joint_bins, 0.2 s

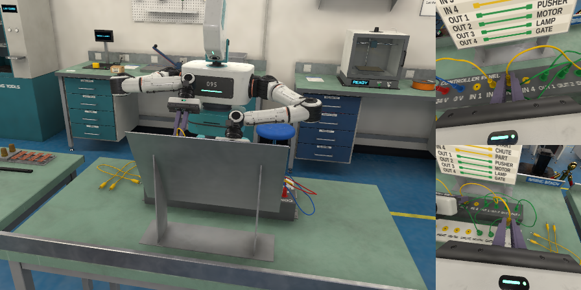R joints 93 25 -82 130 -129 100 93, 465 -42 206, 73 8 -67, 11 -99 0, 12. L joints 85 46 -96 117 -147 76 87, 585 192 108, 76 7 -65, 10 -99 0, 12. Torso joints 359. Base. Camera 1675 448 725, -89 -24 -39, -27 96 3

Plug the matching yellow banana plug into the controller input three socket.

128 128 128 128 128 128 128 0 127 128 128 127 127 127 128 1 128 128 128 128
